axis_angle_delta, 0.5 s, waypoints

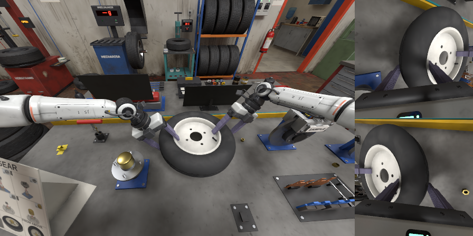R 541 -226 905, -10 48 -87, 17 -86 -49, 92. L 486 44 904, 9 -49 -87, 19 -85 49, 92. Base. Head 0 43. Camera 156 -1 1371, 73 0 -68, 0 -100 0

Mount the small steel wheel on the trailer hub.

right position: -5.2 8.3 10.8; rotation: 0.13 -0.06 -0.99 8.1; gripper: 8.3
left position: -1.3 6.4 10.8; rotation: -0.05 -0.10 -0.99 8.0; gripper: 8.2
base: 0.0 0.0 0.0
